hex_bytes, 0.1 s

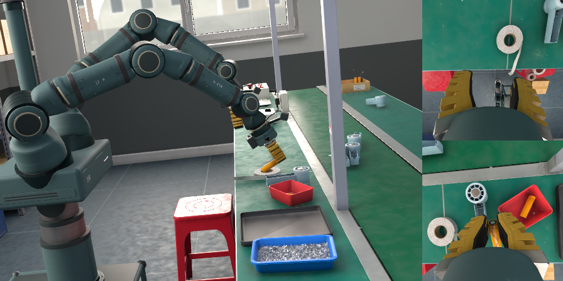R 163 445 1568, 46 89 2, 4 0 -100, 12. L 62 376 1817, 12 99 -4, -20 -2 -98, 61. Camera 562, -3 23 97, 99 12 0

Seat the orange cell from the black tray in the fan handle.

800800800800800800ED48008008008008008004F7
